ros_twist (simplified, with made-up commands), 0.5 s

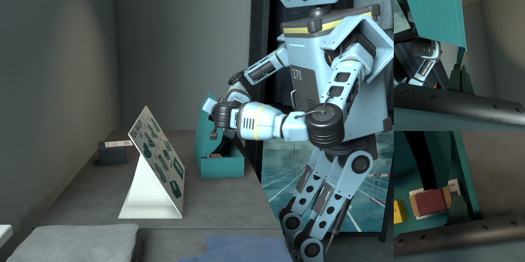R 408 -135 32, 42 -5 -91, -3 -100 4, 0. L 456 71 275, 5 -100 -6, 87 2 50, 2. Base. Camera 640 1404 540, -9 -96 -26, -100 9 1

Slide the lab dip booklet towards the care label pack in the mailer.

right_twist: {linear: {x: -0.001, y: 0.024, z: 0.000}, angular: {x: 0.00, y: 0.00, z: 0.00}}
right_gripper: {position: 0.001}
left_twist: {linear: {x: 0.000, y: 0.000, z: 0.000}, angular: {x: 0.00, y: 0.00, z: 0.00}}
left_gripper: {position: 0.000}
cmd_vel: {linear: {x: 0.000, y: 0.000}, angular: {z: 0.000}}
